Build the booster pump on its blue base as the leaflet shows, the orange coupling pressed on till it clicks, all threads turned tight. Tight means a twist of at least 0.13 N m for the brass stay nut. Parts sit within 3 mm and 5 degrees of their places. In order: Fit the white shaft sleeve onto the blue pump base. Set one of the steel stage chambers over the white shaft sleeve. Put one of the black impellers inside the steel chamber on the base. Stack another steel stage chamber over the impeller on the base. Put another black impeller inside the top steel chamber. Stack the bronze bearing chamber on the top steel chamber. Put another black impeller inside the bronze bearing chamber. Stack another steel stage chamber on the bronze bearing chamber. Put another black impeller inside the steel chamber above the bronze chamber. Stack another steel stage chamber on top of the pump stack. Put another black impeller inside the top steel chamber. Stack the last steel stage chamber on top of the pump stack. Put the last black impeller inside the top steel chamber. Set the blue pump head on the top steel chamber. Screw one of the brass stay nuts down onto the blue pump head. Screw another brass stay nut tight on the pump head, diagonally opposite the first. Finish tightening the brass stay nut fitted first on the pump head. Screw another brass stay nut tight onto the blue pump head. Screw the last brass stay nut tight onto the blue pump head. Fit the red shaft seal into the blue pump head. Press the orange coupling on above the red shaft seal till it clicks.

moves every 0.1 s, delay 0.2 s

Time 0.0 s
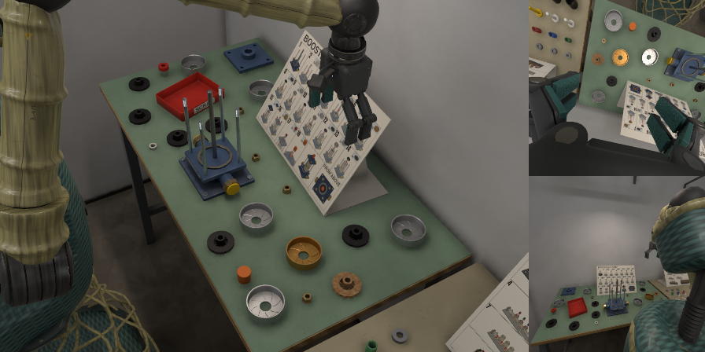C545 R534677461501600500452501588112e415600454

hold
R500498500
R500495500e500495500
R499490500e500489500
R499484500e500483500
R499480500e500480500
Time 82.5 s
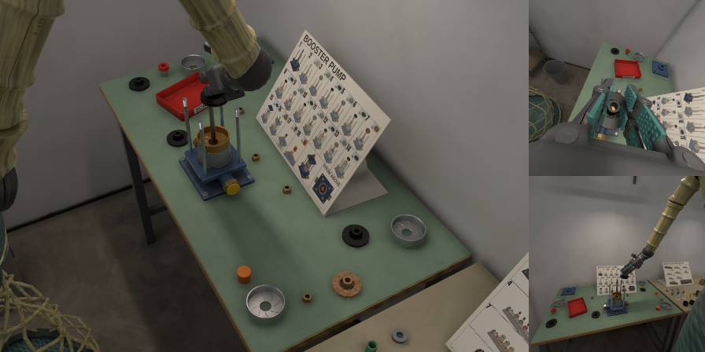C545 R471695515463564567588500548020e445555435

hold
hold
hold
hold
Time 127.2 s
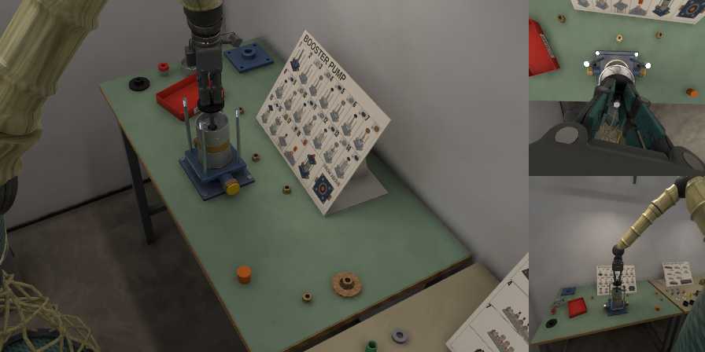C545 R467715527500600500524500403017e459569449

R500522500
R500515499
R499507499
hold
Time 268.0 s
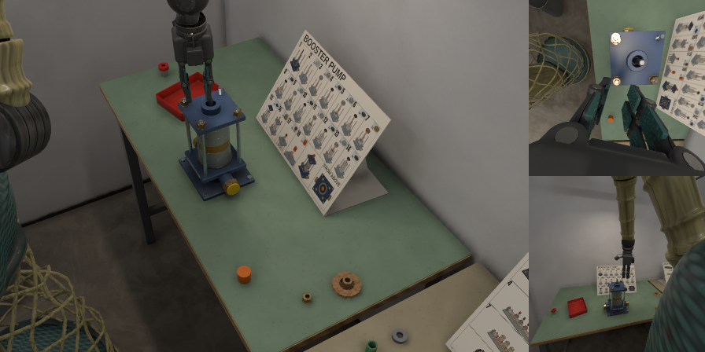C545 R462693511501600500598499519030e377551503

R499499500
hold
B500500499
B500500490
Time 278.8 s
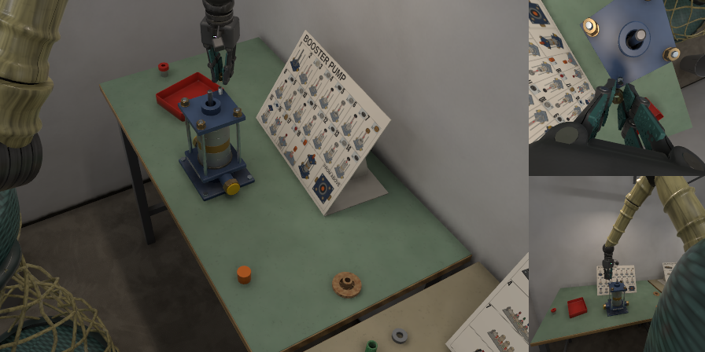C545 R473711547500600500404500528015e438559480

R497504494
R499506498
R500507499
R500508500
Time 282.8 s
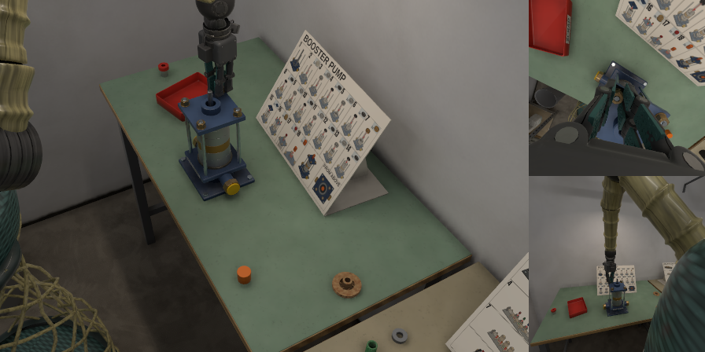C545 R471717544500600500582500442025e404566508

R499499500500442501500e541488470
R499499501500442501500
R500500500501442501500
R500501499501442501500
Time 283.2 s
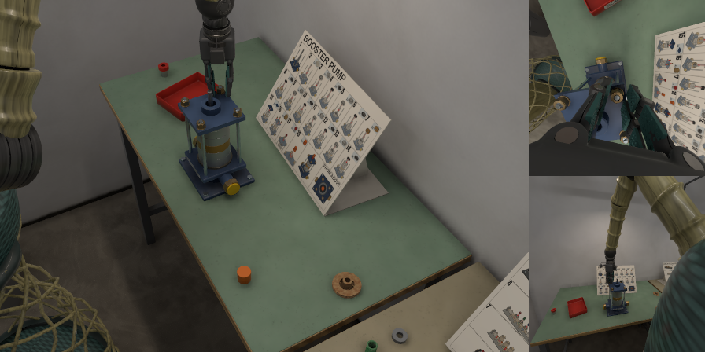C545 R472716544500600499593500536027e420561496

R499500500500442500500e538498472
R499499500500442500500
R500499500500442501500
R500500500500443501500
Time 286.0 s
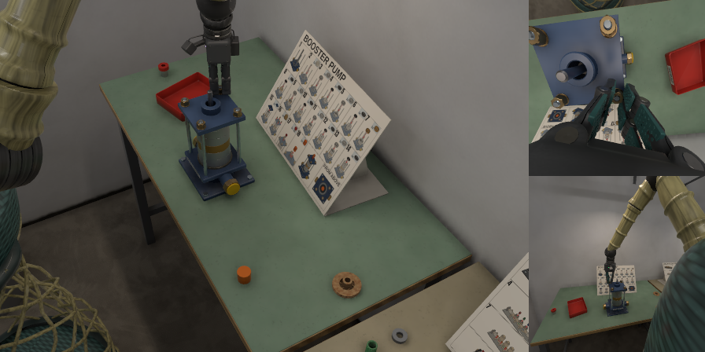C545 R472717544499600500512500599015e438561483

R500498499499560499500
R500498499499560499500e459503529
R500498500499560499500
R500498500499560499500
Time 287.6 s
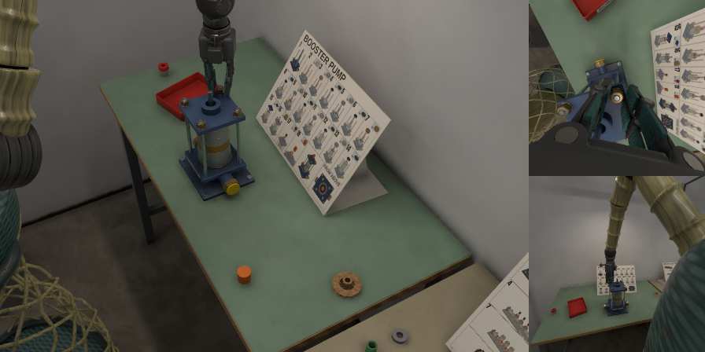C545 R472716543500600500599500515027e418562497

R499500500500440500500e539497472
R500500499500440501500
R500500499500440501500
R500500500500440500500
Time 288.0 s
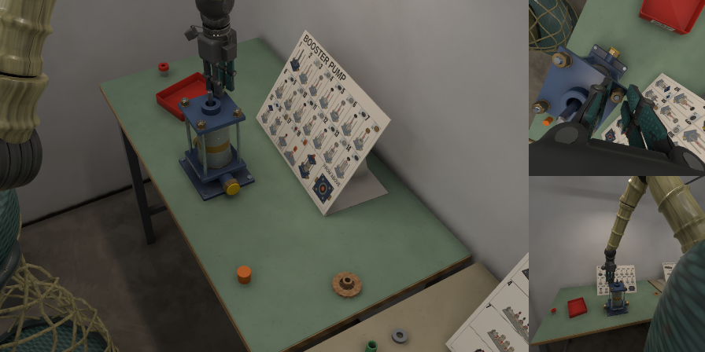C545 R472716543500600500550500587027e435560485

R499500501500440500500e539507472
R498500500500440501500
R500500499500441501500
R500500499500441501500
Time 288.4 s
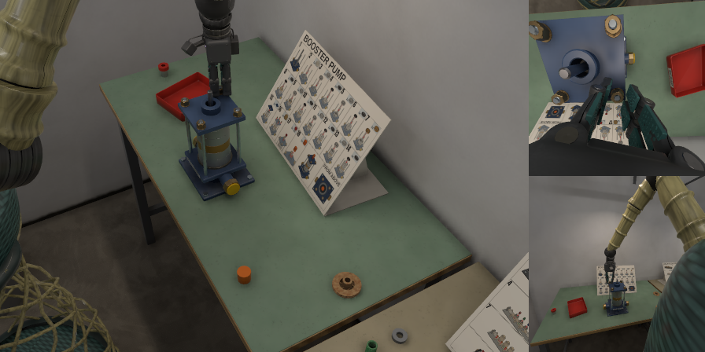C545 R471717544500600500463500593027e452563474

R499500501501440501500e542519471
R499500501501440500500e543523470
R500500500501440500500
R500500499500440501500
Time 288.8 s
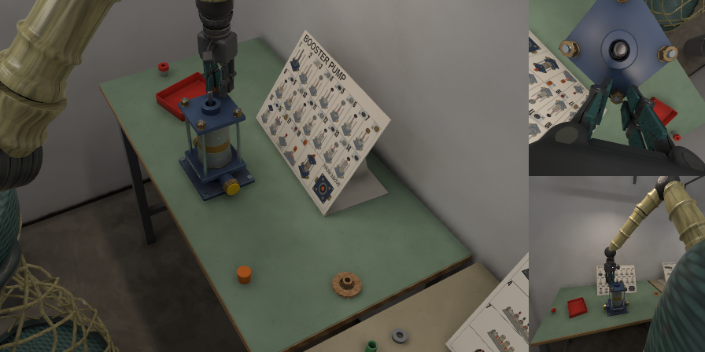C545 R471716544500600500404500529027e469571461

R499500500500440501500
R499500501500440500500e532529479
R499500500500441500500
R499500499500442501500
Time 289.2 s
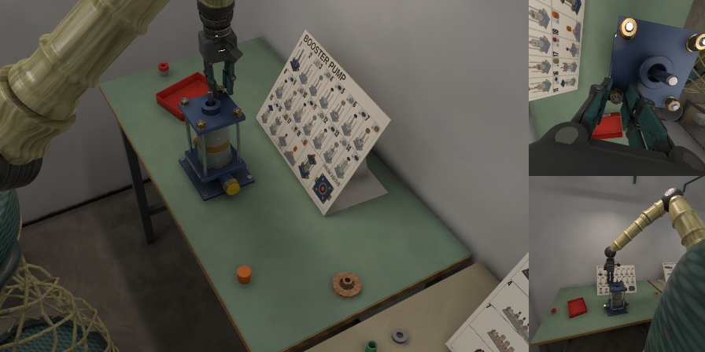C545 R472716543500600500417500444027e484583451

R499500500501444501500e523526484
R499500501501446501500
R499500500500462500500
R499500500500483500500
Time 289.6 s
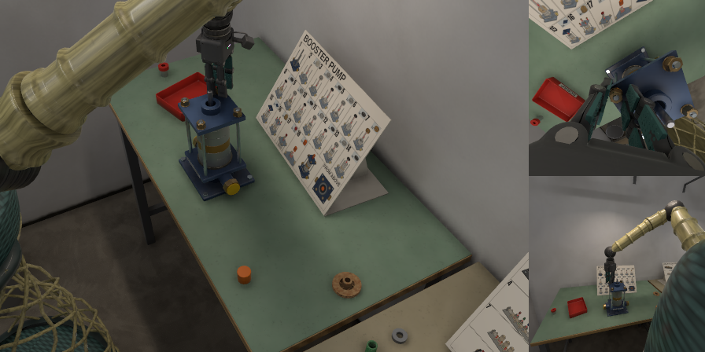C545 R472717543500600500487500401027e493594445

hold
hold
R500500500500523500487e494493504
R500500500500546500500
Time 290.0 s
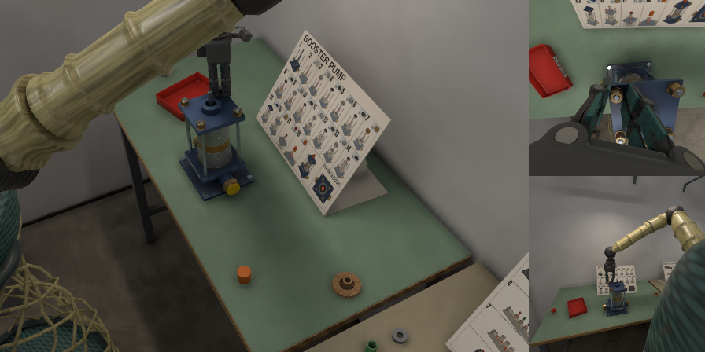C545 R471717543500600500512500401027e494595444

R499499500499555499500e481477512
R499499499499556499500
R499499499499556499500e476474516
R499499499499555499500
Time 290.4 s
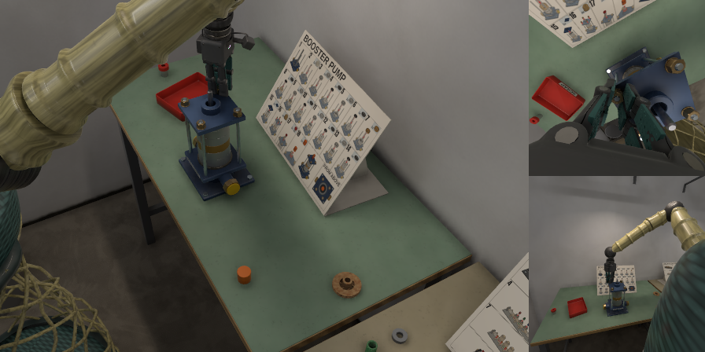C545 R472717544500600500451500413016e487587449

R499498499499555499500
R499498499499556499500e469474521
R499498499499556499500
R499498499499556499500
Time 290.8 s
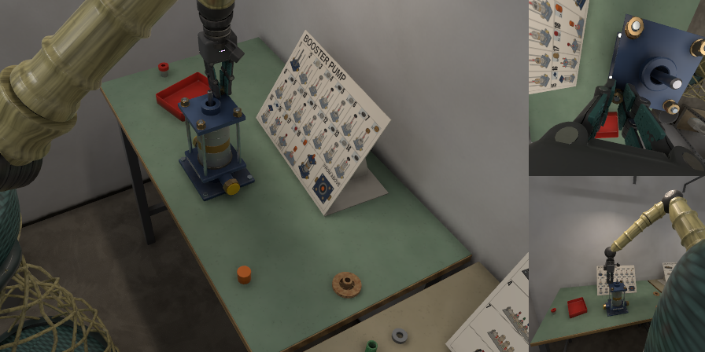C545 R472717544500600500403500477016e475576457

R499498499499555499500
R499498499499555499500e463481525
R500498499499555499500
R500498499499556499500
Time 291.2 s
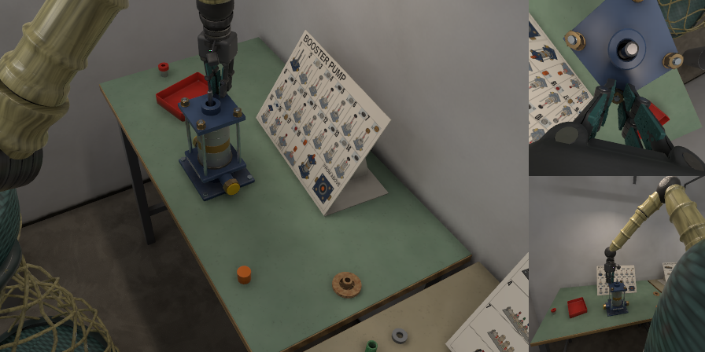C545 R472717544500600500417500556016e461567467

R500498499499556499500
R499498499499556499500e462490526
R500498499499555499500
R500498499499555499500
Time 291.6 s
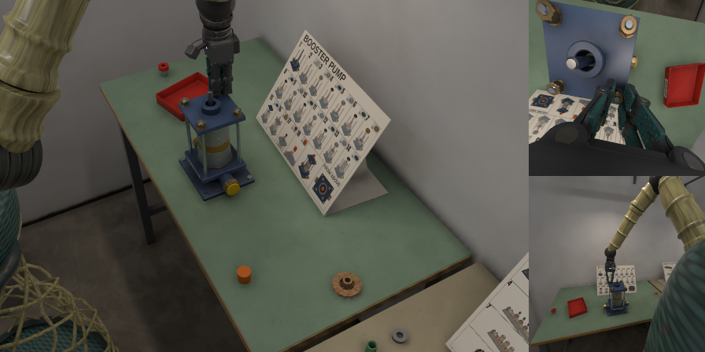C545 R472717544500600500485499599016e445562478

R500498499499555499500
R500498499499556499500e463499526
R500498499499556499500
R500498499499551499500
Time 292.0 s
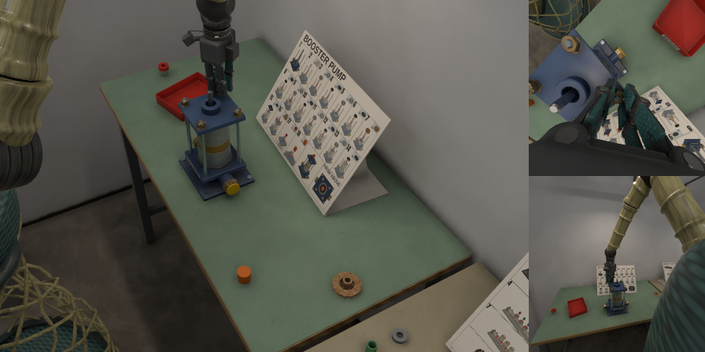C545 R472717544500600501562500578016e430561489

R500497500499532499500
hold
hold
R500497499500500500500
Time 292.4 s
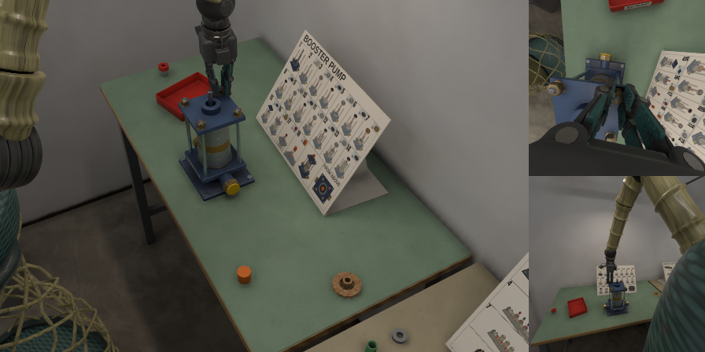C545 R472717543500600500595500530016e421562496

R500497499500496500511
R500498499500477500500
R499499499500456500500
R500500500500447500500e534498475
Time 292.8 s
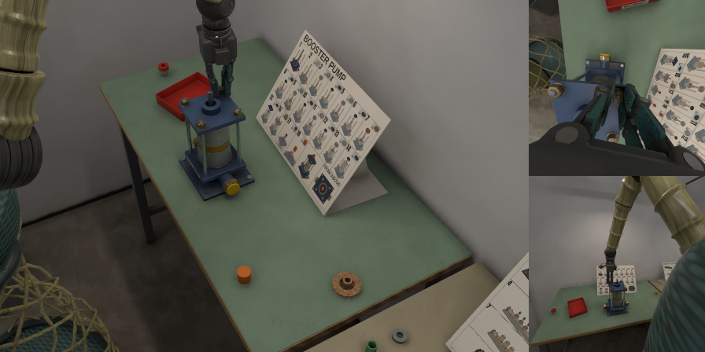C545 R472717543500600500594500535028e423561494

R500500500500445500500
R499500500500445501500
R499500500500445501500
R500500500500445500500e537506474
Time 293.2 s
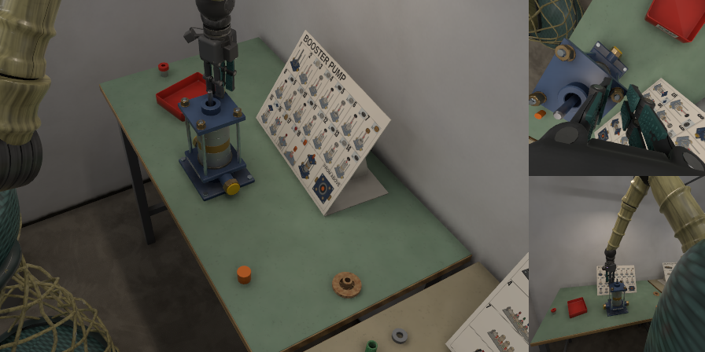C545 R472717543500600500541500591027e437561484

R500500500500446500500
R499500500500446501500
R499500500501445501500
R499500500501445501500e538515473
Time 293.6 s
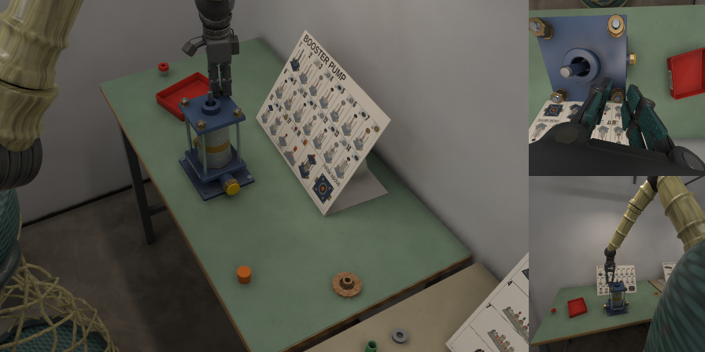C545 R472717543500600500462501592027e452564473

R500500500500445500500e538518473
R500500500500445500500
R499500500500446501500
R499500500500446501500
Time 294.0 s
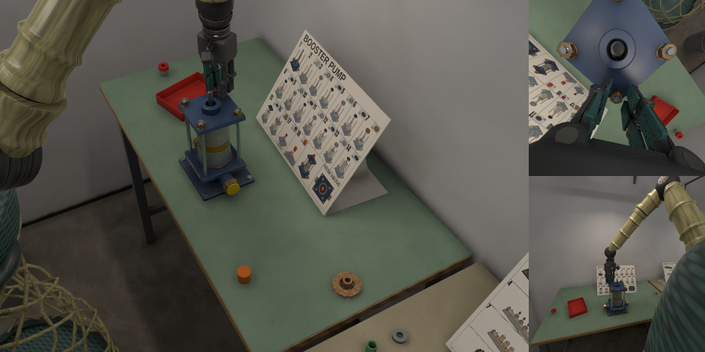C545 R472717543500600500406500535027e469571462

R499500500501449500500e531524479
R500500500501468500500
R500500500500488500500
hold
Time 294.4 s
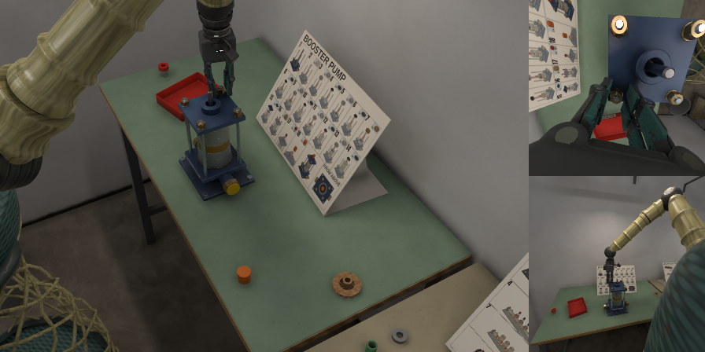C545 R472717543500600500408500461027e481580453

hold
hold
hold
hold
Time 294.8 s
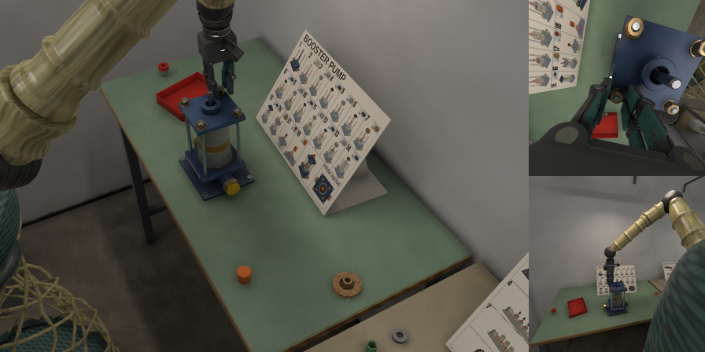C545 R472717543500600500410500457027e481580453

R499500500
hold
hold
hold
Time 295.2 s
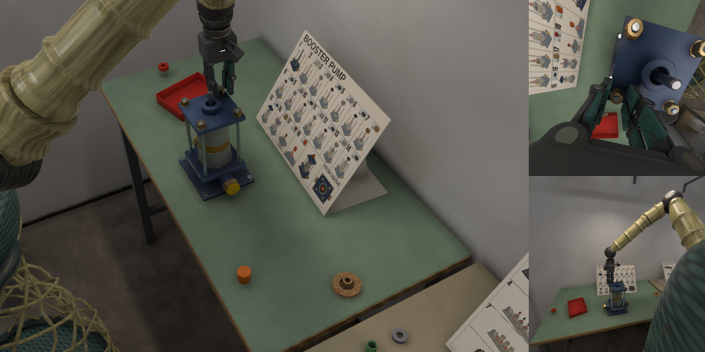C545 R472717543500600500410500457027e481580453

R500500500500523500487
R500500500500546500500
R499498500500555499500e468476521
R499498500499555499500
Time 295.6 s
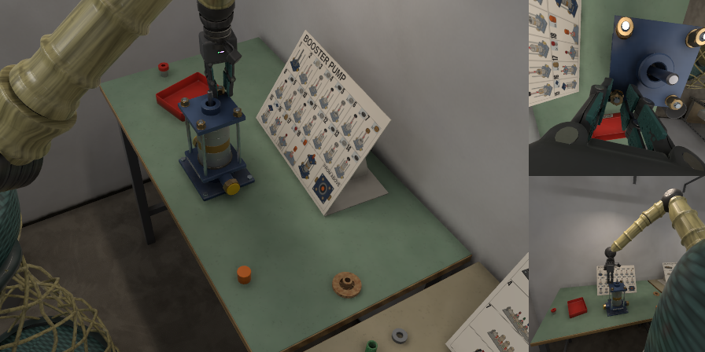C545 R472717543500600500401500489018e475576457

R500498500500555500500
R500498500500555499494
R500498500499555499500e462483526
R500498500499555499500
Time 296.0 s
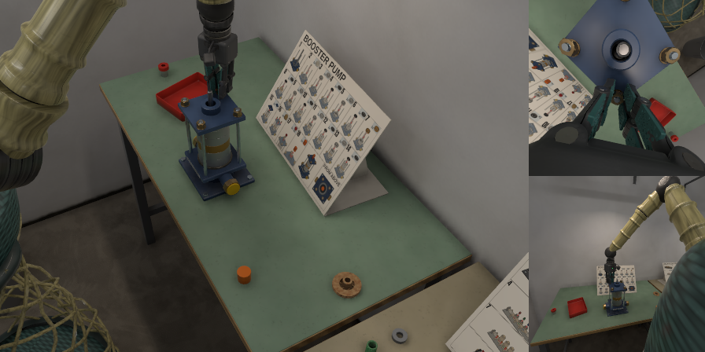C545 R472717543499600501424499565018e461567467

R501498500499555499500
R501498500499555498500e461489527
R501498500499555498500
R501498499499555499500
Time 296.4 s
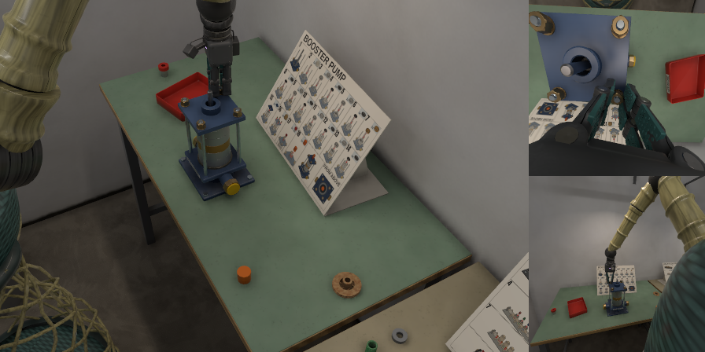C545 R471718543499600501495499600018e446562478

R502498499499555499500
R502498499498555499500
R501498499498555499500e461501528
R502497498498552499500
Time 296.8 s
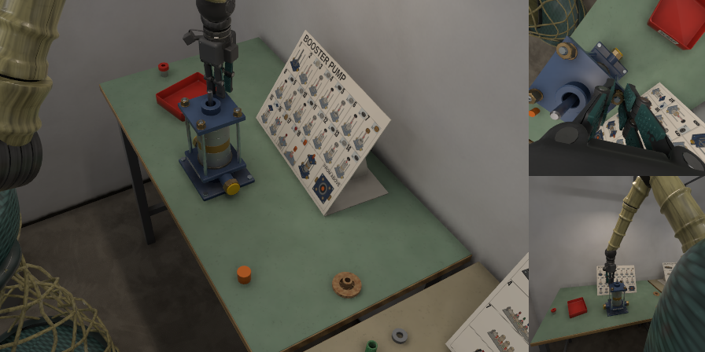C545 R471718544499600501570500572018e431561489

R502497498499533499500
R500497499
hold
hold
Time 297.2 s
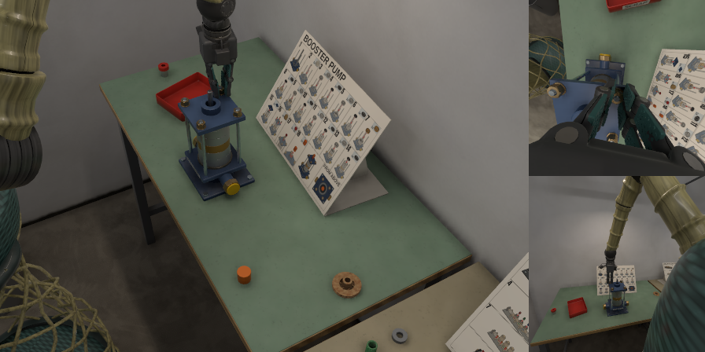C545 R472718543500600500596500529016e422562496

R500498499500477500511
R500498499500454500500
R501499498500445500500e534497474
R501500499500444500500
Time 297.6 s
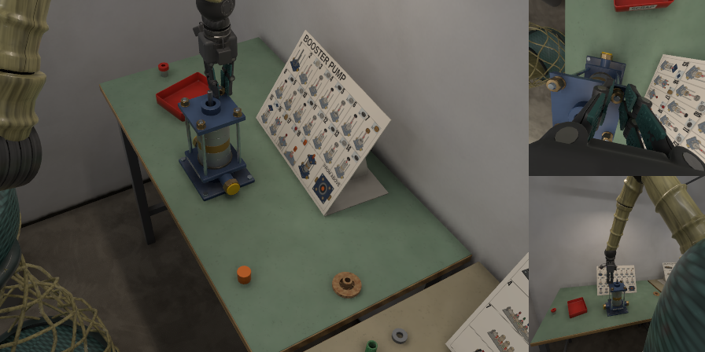C545 R472717543500600500581500558026e427561492

R499500500500444500500
R498500500500445500500e536504474
R499500500500446501500
R500500500500446501500
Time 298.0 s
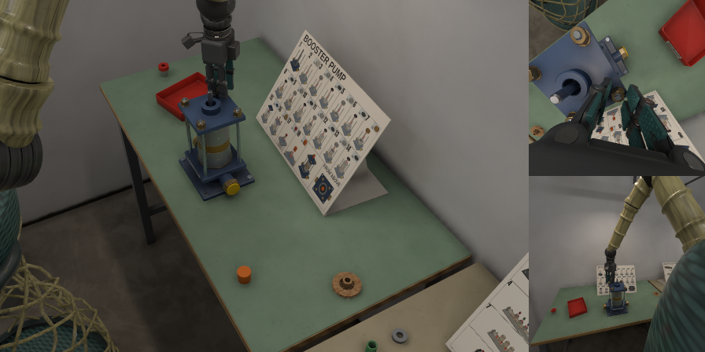C545 R472717543500600500512500599027e442561481

R500500500500445501500
R499500500500445500500e537513473
R499500500501445500500
R500500500501446501500
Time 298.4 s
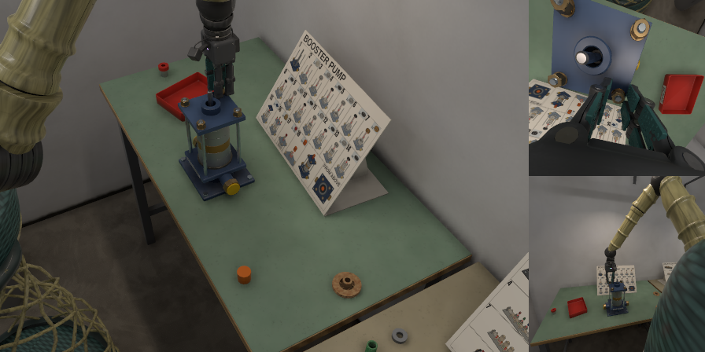C545 R472717543500600500435500576027e457566470

R500500500500446501500
R499500500500445500500e536522476
R499500500500445500500
R499500500500449501500
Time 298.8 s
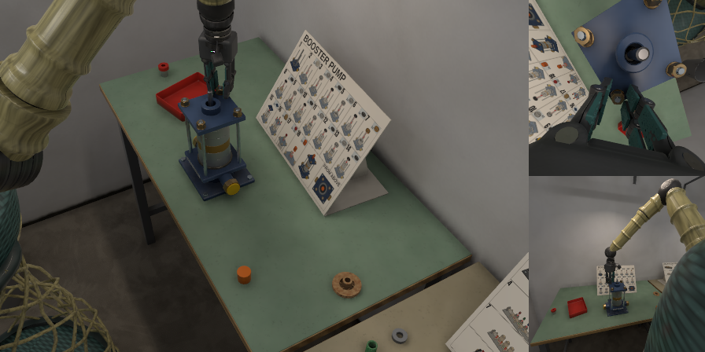C545 R472717543500600500400500505027e473574459

R500500500500468501500
R500500500501488500500
hold
R498499500
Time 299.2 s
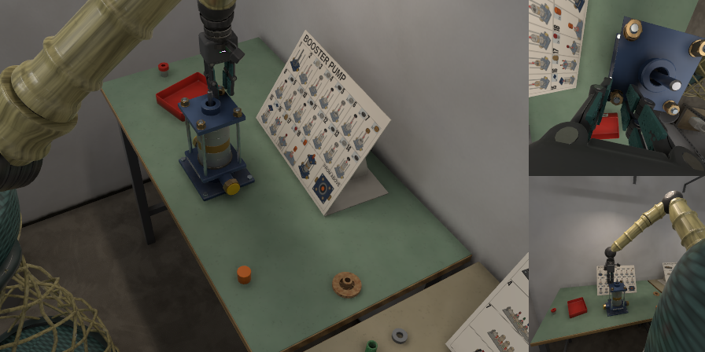C545 R472717543500600500410500457027e481580453

hold
hold
R499500501
hold
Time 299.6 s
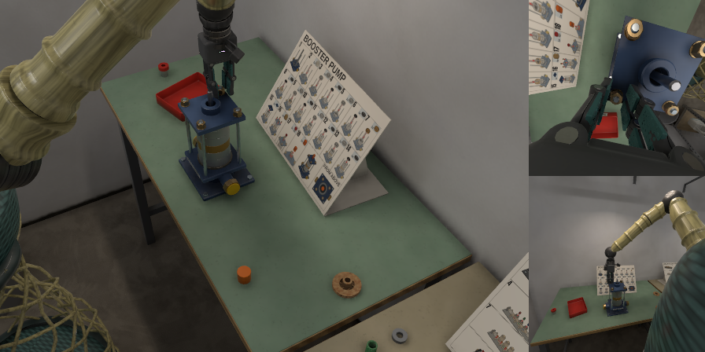C545 R472717543500600501410500457027e481580453

hold
hold
hold
R500500500499523500487e490492508
R500500500499546500500
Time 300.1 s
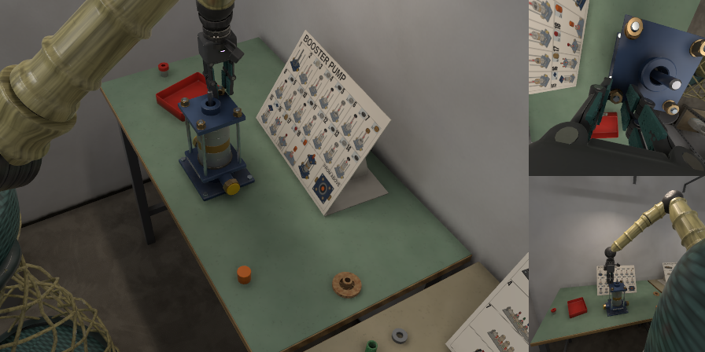C545 R472717543500600501410500457027e481580453

R499499501500555499500
R499499501500555499500e465477523
R500499499499555499500
R500499499499555500500e464481525
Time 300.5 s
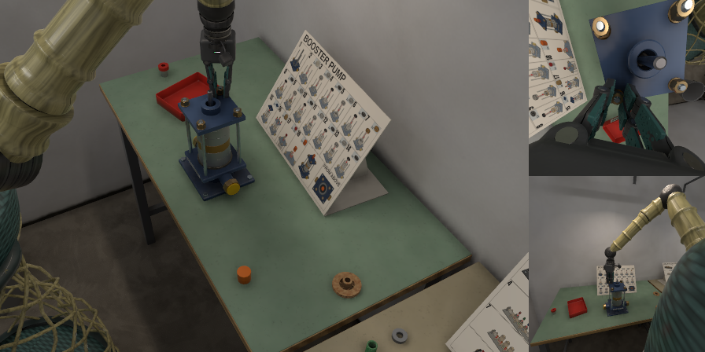C545 R472717544500600500402500519016e469571462

R500499499499555499500
R500499499499555499500e462485526
R500499499499555499500
R500499499499555499500e463490526
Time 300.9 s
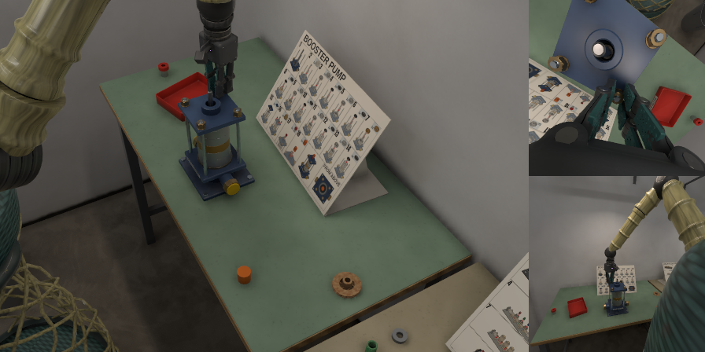C545 R472718544499600500456499590016e454564473

R500498499499555499500
R500498499499555499500
R500498499499555499500
R500498499499555499500e463499526
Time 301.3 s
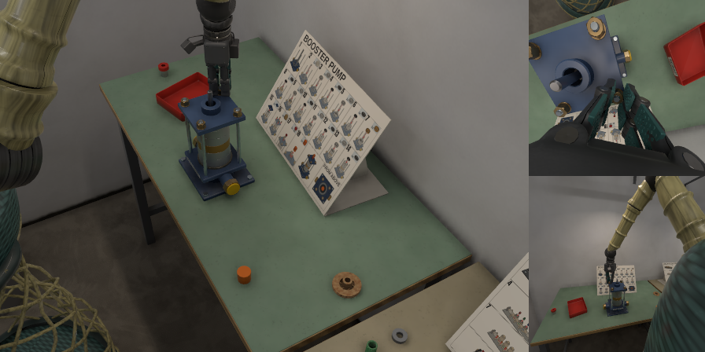C545 R472718544499600501526500597016e439561483

R500498500499555499500
R500498500499551499500
R500498500499532499500
R500498500499512500500
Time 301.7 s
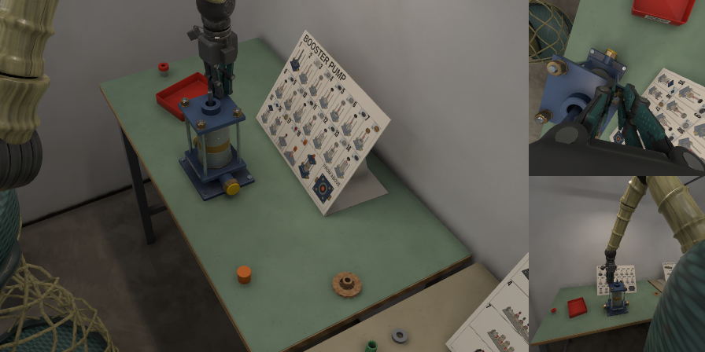C545 R472718543500600501588500548016e424561494

hold
hold
R500498499500475499511e516497487
R500498499500450500500
